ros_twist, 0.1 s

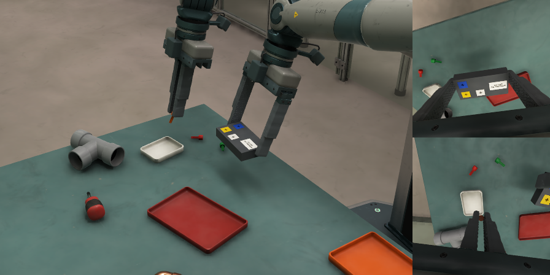R 704 -26 117, 23 4 -97, -10 100 1, 11. L 605 121 106, 34 1 -94, -3 100 0, 109. Camera 1130 1082 767, -35 -78 -52, -91 41 0

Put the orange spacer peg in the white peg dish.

right_twist: {linear: {x: 0.027, y: -0.037, z: -0.103}, angular: {x: 0.07, y: -0.66, z: 0.10}}
right_gripper: {position: 0.000}
left_twist: {linear: {x: 0.000, y: 0.000, z: 0.000}, angular: {x: 0.00, y: 0.00, z: 0.00}}
left_gripper: {position: 0.099}
